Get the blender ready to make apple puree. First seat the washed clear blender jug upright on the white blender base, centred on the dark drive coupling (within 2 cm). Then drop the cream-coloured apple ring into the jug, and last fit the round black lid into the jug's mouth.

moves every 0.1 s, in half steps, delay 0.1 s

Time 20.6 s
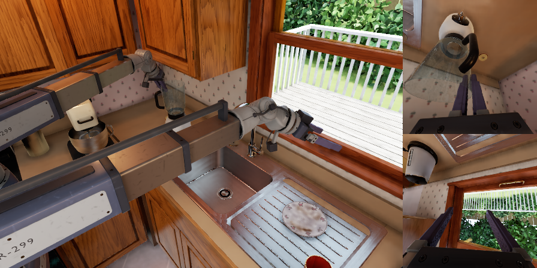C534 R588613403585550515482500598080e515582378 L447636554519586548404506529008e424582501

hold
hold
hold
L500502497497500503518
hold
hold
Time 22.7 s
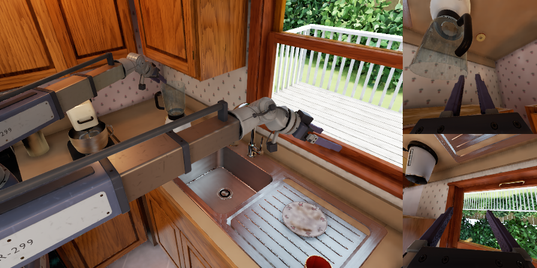C534 R588613403585550515482500598080e515582378 L444622556527563572405505532026e415582488

L433520560490520510540
L434526558487520513540
L446522544489516512540
L461514529491510508540
L476506515495506504540
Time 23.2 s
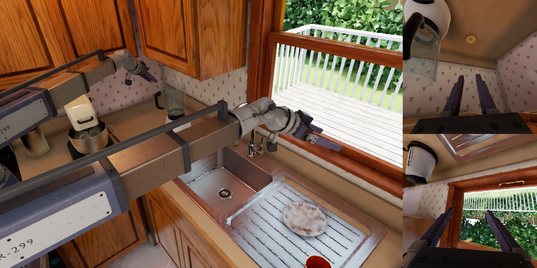C534 R588613403585550515482500598080e515582378 L430627568531572562410500545037e402582505

L488502504497502503540
L497498500498500501534
hold
hold
hold
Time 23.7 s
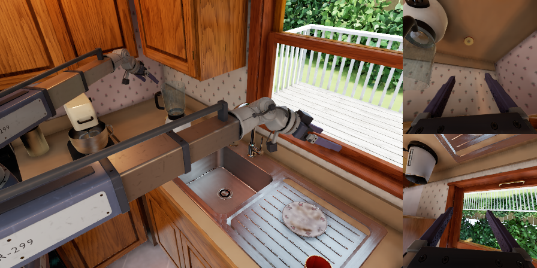C534 R588613403585550515482500598080e515582378 L428628569531573561411500545080e401582507

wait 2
R500502497 L499502498
R500512497e500512500 L499510498e500512500
R499522498e501524502 L499520498e500524500
R499532498e500534500 L499530498e500534497
R499542498e501542502 L500540497e500542500
